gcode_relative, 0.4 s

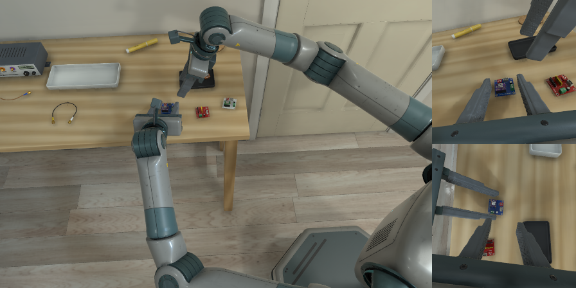R 801 31 99, 35 20 -91, 62 -79 6, 50. L 825 90 31, 55 -65 -53, -76 -65 0, 52. Camera 275 446 865, 35 -37 -86, -74 -67 -2

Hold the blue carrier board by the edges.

T2 G91 G1 X0.6 Y-0.4 Z-8.1
